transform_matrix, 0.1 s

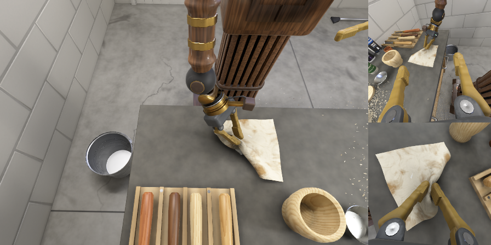R 534 -148 870, 39 54 -74, 81 -58 0, 4. L 389 106 1062, 34 -84 -43, -92 -39 4, 100. Camera 753 -300 1378, -46 0 -89, -2 100 1
right matrix: 0.432 0.814 0.387 0.534 0.606 -0.580 0.544 -0.148 0.668 0.000 -0.745 0.870; gripper: 0.004
left matrix: 0.198 -0.918 0.343 0.389 -0.381 -0.394 -0.836 0.106 0.903 0.035 -0.428 1.062; gripper: 0.100

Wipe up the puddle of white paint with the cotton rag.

right matrix: 0.436 0.810 0.392 0.535 0.609 -0.586 0.534 -0.158 0.662 0.006 -0.749 0.853; gripper: 0.002
left matrix: 0.198 -0.918 0.343 0.389 -0.381 -0.395 -0.836 0.107 0.903 0.035 -0.428 1.062
